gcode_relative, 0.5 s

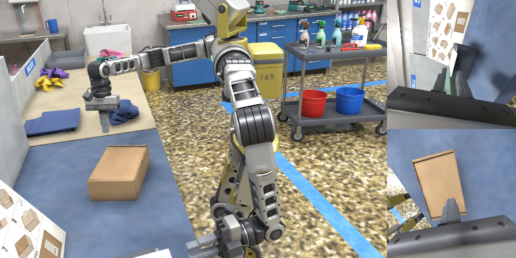R 502 91 199, 1 18 -98, 100 -6 0, 0. L 197 575 85, 95 30 -7, -7 -2 -100, 24. Base. Camera 164 1201 703, 2 -91 -42, -100 0 -5

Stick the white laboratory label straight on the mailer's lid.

T1 G91 G1 X0.0 Y0.0 Z0.0 A0.0 B0.0 C0.0 S0.1
T2 G91 G1 X42.3 Y13.4 Z-7.9
